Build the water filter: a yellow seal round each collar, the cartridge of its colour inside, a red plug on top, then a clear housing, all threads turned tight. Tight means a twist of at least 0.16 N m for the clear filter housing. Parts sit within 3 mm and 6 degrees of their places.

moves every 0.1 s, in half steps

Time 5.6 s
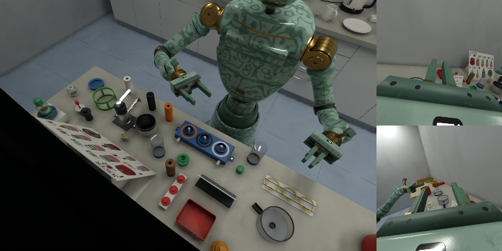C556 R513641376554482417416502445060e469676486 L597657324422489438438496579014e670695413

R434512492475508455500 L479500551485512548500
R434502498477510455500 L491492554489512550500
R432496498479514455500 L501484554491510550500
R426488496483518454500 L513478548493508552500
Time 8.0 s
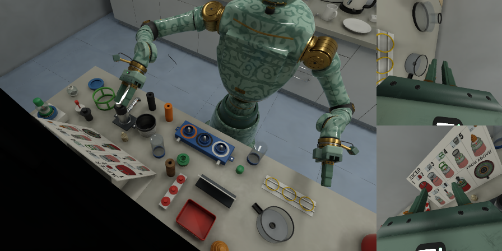C556 R437656382457549425437543564060e454647493 L619675310479537410473409469014e680685403

R473528553550494493500 L477562521548514485500
R476530557550494491500 L473564531550514485500
R474528561548494489500 L471566539550516487500e499472456
R474526565548498487500 L469570549550516489500e493480462
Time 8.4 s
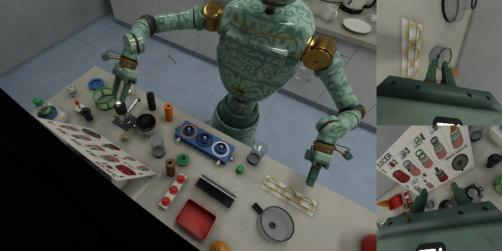C556 R431662395464576446436522573060e453641493 L614689316476568431459429444014e682677393

R474526567546500489500 L466572559550512489500e485486462
R476522561542502489500 L460572565550508489500e475494463
R477518551534502491500 L458568567546506491500e467502467
R487510534522502495500 L462558563540502491500e465508473
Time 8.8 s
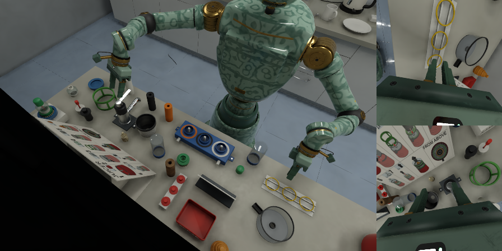C556 R425667409470592473437502578060e453637491 L605706331480591464449459425014e677676386

R494504518512502498500 L467544553532500491500e465510479
R498500506 L481524531518500496500
R500500502 L492508512
hold
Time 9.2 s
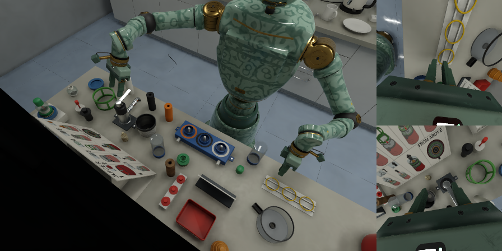C556 R425667410471593477438500578060e453636491 L601711336483595474448469420014e673678383

hold
hold
L498514498500502500500
L494530494500504500500
L492536492500504500500
